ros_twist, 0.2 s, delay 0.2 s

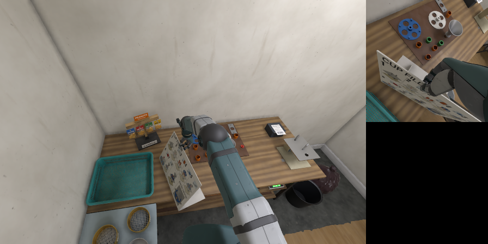R 619 309 259, -28 53 -80, 37 -71 -60, 0, tips 14 40 124, 19 51 124, 1 53 125. Base. Camera 20 188 1128, 68 12 -72, 18 -98 0

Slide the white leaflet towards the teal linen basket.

twist: {linear: {x: 0.017, y: 0.010, z: -0.007}, angular: {x: 0.00, y: -0.01, z: 0.09}}
gripper: {position: 0.000}
thumb: {thumb_x: -0.006, thumb_y: -0.006, thumb_z: 0.004}
index: {index_x: 0.001, index_y: -0.006, index_z: -0.006}
middle: {middle_x: 0.000, middle_y: 0.000, middle_z: 0.000}
cmd_vel: {linear: {x: 0.000, y: 0.000}, angular: {z: 0.00}}
